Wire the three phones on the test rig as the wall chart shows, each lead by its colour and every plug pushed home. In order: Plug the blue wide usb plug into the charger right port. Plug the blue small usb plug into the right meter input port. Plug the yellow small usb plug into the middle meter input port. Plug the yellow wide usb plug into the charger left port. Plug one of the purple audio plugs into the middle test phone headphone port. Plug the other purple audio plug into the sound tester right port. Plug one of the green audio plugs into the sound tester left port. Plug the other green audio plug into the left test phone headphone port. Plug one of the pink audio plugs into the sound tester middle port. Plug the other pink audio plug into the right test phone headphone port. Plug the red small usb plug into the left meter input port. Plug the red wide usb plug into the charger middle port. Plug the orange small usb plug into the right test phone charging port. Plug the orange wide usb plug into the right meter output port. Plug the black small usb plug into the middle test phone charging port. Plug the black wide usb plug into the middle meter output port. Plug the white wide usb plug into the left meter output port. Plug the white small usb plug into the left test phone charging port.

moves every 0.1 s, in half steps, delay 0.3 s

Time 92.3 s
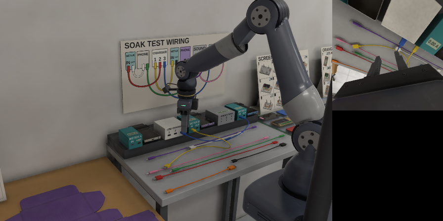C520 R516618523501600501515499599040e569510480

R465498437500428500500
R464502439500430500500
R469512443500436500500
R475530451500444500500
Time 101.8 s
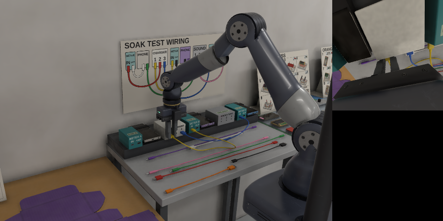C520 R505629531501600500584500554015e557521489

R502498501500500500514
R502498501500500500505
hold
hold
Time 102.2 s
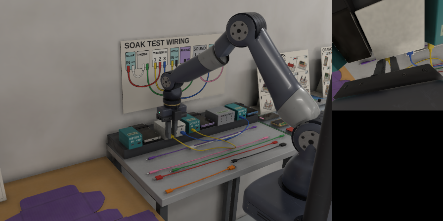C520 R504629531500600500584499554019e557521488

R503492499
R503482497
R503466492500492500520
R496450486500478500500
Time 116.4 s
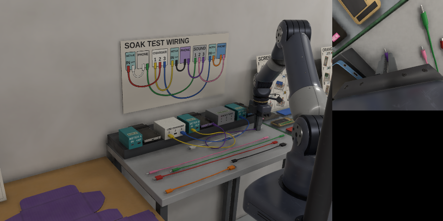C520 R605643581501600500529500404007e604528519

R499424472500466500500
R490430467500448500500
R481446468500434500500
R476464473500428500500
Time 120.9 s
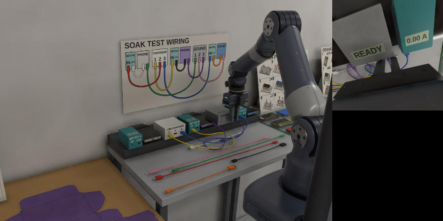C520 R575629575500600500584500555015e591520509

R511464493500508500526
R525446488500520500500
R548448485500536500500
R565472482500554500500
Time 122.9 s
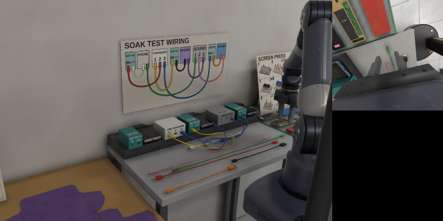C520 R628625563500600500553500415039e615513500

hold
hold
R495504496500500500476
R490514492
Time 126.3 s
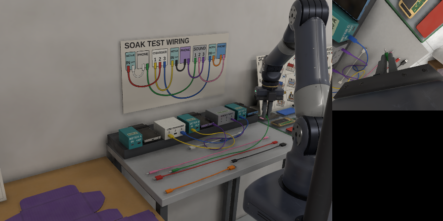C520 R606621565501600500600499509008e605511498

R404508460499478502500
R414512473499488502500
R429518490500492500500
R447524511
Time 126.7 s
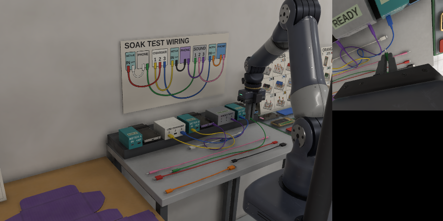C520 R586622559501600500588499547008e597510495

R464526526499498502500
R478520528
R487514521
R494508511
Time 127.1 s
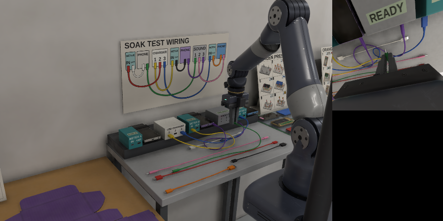C520 R570626557501600500584499554008e589512497

R499504504
hold
R500498500
hold
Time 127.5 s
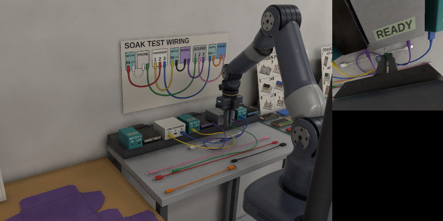C520 R566629562500600500584500554008e587516502

hold
R499498504
R494498511
R491500514
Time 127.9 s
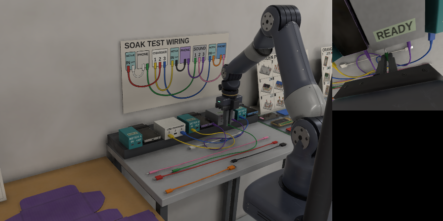C520 R566629562500600500584500554008e586516502

R491500514
R490498516
R490498516
R490498516
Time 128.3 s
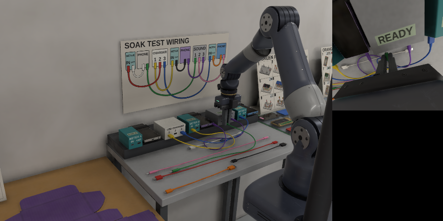C520 R565629565500600500584500554008e586517503

R490498516
R493498514
R495498509
R496498507504500501500
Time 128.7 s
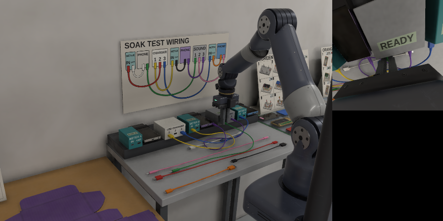C520 R563629567501600499584500554008e585519505

R499498504
R500498500
R501498498
hold
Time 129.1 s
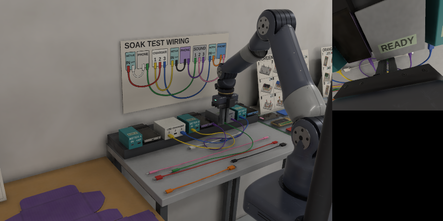C520 R563630567501600498584500554008e584519506

hold
R501498498500500500515
R501498498500500500505
hold
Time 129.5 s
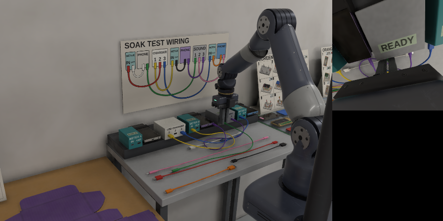C520 R563630567501600500584500554008e585519505

hold
hold
hold
R503492499
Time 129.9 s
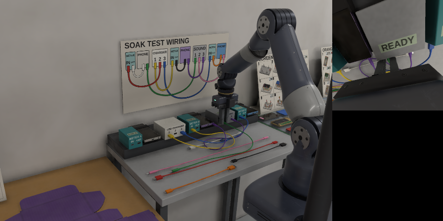C520 R563629567501600500584500554013e585519505

R503480497
R498462487500494500527
R488446468500486500500
R467450442500470500500
R443474415500454500500
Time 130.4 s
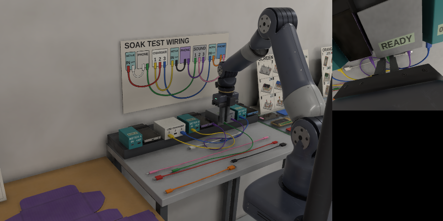C520 R563627567501600500584500554013e585518504

R429492399500444500500
R424496396500440500500
R425496394499438502500
R426498396497440501500
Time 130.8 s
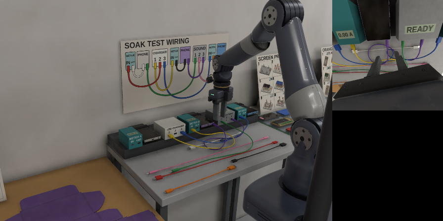C520 R553619553501600500567499575040e584511493

R426498396500440500500
R424498396500438500500
R426498396497438501500
R425498394497440501500
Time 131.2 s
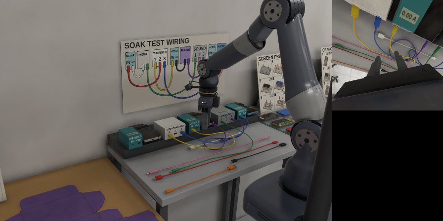C520 R536618530501600500526499597040e579507482

R426498396500442500500
R425500398500440500500
R437512413497448501500
R454532436497462501500
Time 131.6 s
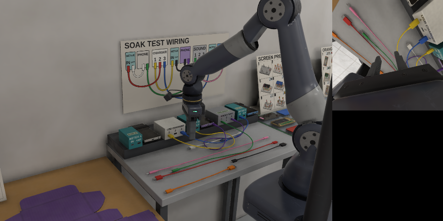C520 R519618507501600501480499598040e574506472

R473540461497478501500
R487534483499490502500
R499522497
R502512501
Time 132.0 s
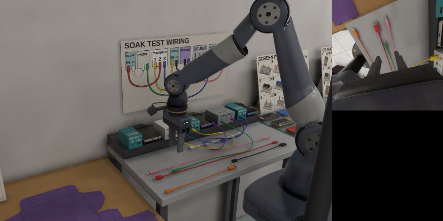C520 R507623490501600501448500585040e566508466

hold
hold
hold
hold
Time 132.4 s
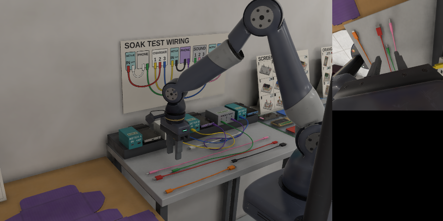C520 R506627489500600501446500584040e562510467

hold
R503498503
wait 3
R489500494500500500460
R474506489
R467524486
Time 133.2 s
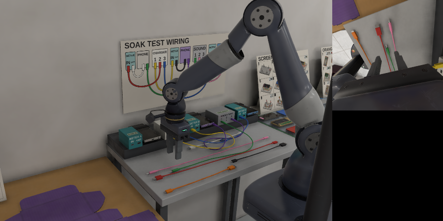C520 R506627490500600501446500584040e562510467

R469542487
R482554492500502500500
R496556499
R502546501
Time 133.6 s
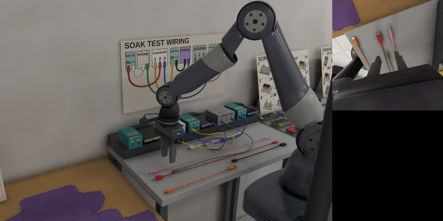C520 R500631487501600501446500584040e558512467

R503532499499500502486
R506516496
R508504494
R514504496
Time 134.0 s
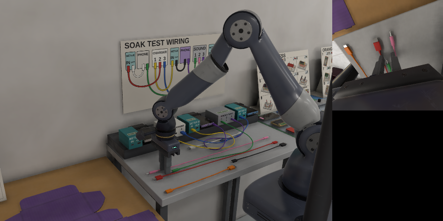C520 R498642487501600501447500585016e550518469

R520506503
R526506511
R531504515
R532504517
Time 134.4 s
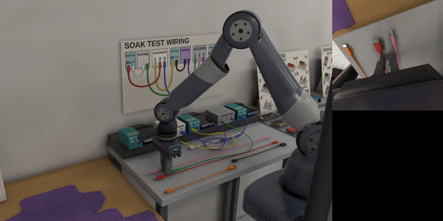C520 R499642486500600500447500585015e550519469

R530506517
R527506514
R521508512501500498484
R516508508
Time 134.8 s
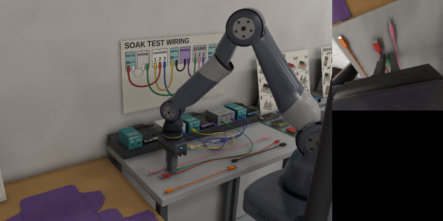C520 R504642489500600500447500585015e552517470

hold
hold
hold
hold
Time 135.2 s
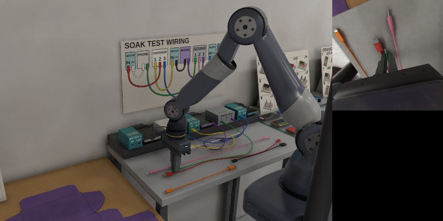C520 R507642490500600499447501585008e554516471

R504494506503502499500
R504476508503508499500
R498446512500520500500
R496422518500534500500
R493424525500552500500
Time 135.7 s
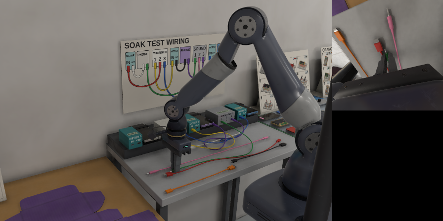C520 R507642491501600500448500585007e554516471

R492442529500566500500
R493464532500572500500
R493478533500572500500
R493490533500572500500
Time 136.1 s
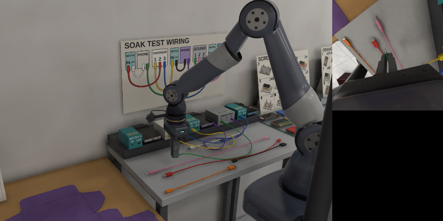C520 R506628495501600500471500596007e561511470

R493496533500574500500
R494498536500572500500
R491502537502570501500
R488508540502566501500
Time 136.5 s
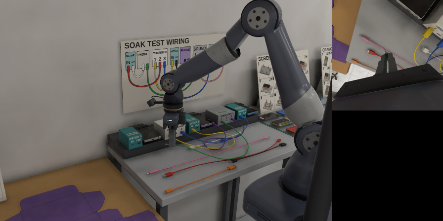C520 R504623502501600500526500597007e562511472

R486512542502558501500
R481516542499538502500
R479520542499522502500
R483520532
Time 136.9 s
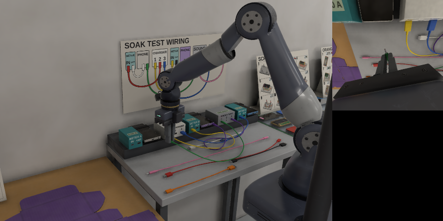C520 R502623510501600500572499570007e560514476

R490514522502502501500
R494508513
hold
hold
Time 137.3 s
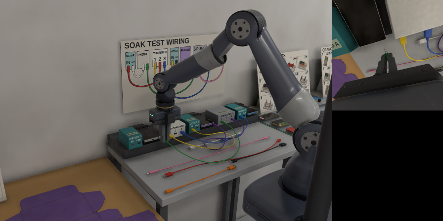C520 R498628519501600500584499554007e555519482

hold
hold
R498498506
R495498513
R493498514
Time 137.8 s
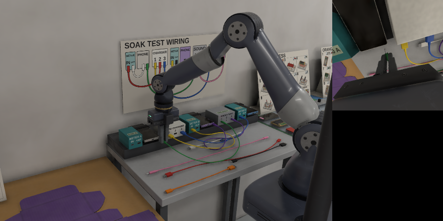C520 R497629520501600501584499554007e554521483

R493498514
R492498516
R492498518
R492498518
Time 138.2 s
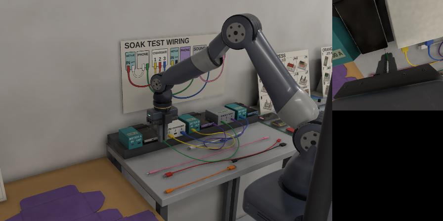C520 R495629522501600501584499554007e553522484

R492500518
hold
hold
R497498508
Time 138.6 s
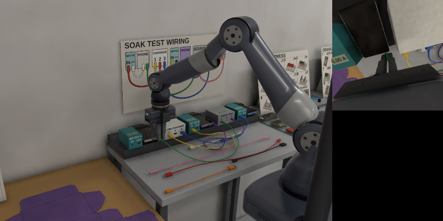C520 R494629525501600500584499554007e551524486

R501498504
R501500503
R503500499
hold
hold
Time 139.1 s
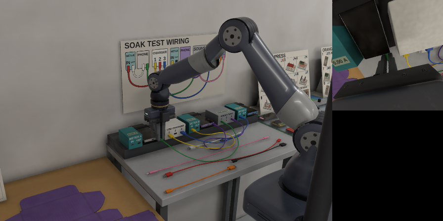C520 R493629525501600500584499554007e551524486

hold
R504498499500500500514
R504498499500500500506
R502498501
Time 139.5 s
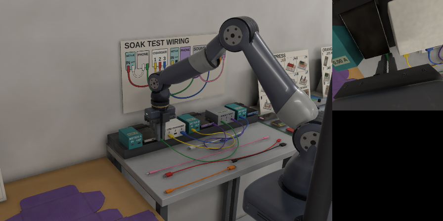C520 R493629525501600501584499554007e551524486

hold
R503498499
R503488497
R504474495499498502526
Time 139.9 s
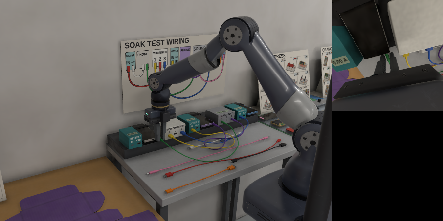C520 R493629526501600501584499554013e552524486

R503456486499488502500
R501446473500474500500
R498460457500456500500
R493480447500442500500
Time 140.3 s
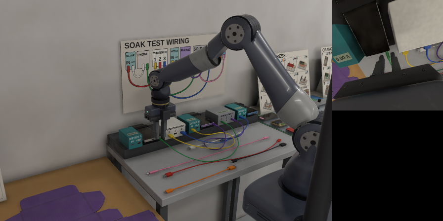C520 R494625525500600500583500556024e553522485

R492492442500434500500
R490496444500434500500
R492498444500434500500
R492498444500434500500
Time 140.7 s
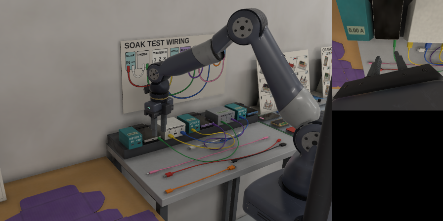C520 R492618515500600501558500582039e556518479

R492496444500436500500
R490496444500434500500
R490502444498434499500
R492510444498436499500
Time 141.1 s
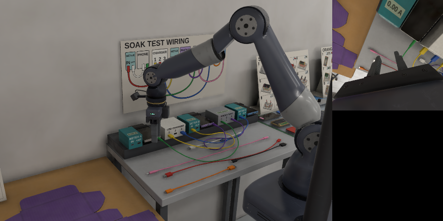C520 R490618503500600501511499599039e555516473

R493524453500444500500
R496536463500454500500
R499534478500474500500
R501524492
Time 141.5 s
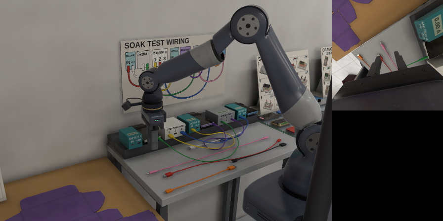C520 R487620491500600500463500593039e554515468

R503512499
R502504501
R502500501
hold
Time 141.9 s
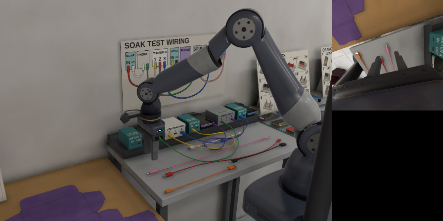C520 R486626487501600500448500585039e551517467

hold
R504506501500500500476
R504518501
R508534503
R509546503
R509546503
